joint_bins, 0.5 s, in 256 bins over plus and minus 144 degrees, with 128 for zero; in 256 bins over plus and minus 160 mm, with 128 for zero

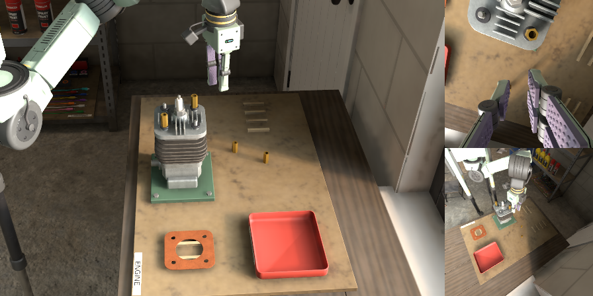R joints -62 111 67 94 66 109 119, 685 78 270, 1 0 -100, -34 94 0, 21. Torso joints 618. Base. Camera 593 -1036 1005, 7 76 -64, 100 -7 2

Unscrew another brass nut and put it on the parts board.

121 127 126 140 125 124 139 44 127 128 128 128
